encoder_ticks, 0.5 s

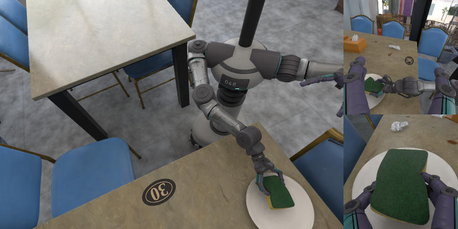R joints 86 -17 104 46 51 36 -62, 479 201 57, 64 65 -41, 71 -70 0, 49, tips 0 -31 96, 8 29 97, -8 28 97. L joints 154 73 81 107 116 54 -77, 316 201 323, 79 -59 -19, -59 -81 3, 83, tips 0 50 96, 8 -49 97, -8 -49 97. Torso joints 90. Camera 669 4 719, -44 -26 -86, -36 93 -10
3025,1856,3235,2572,2624,2458,1343,49,0,-31,96,8,29,97,-8,28,97,3799,2874,2975,3268,3362,2664,1175,83,0,50,96,8,-49,97,-8,-49,97,90

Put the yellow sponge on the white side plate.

2992,1795,3220,2438,2664,2379,1265,33,0,-26,96,8,24,97,-8,23,96,3799,2874,2975,3268,3362,2664,1175,83,0,50,96,8,-49,97,-8,-49,97,90
